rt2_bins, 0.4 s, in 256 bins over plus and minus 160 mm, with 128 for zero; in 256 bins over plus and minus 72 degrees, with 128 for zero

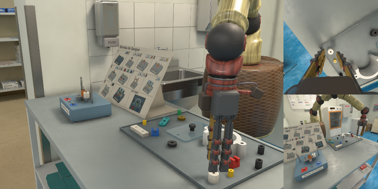R 769 182 73, 0 -1 -100, -76 -65 1, 43. Camera 1337 393 401, -76 -58 -28, -61 79 0

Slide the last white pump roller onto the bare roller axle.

0 129 130 124 128 128 128 171
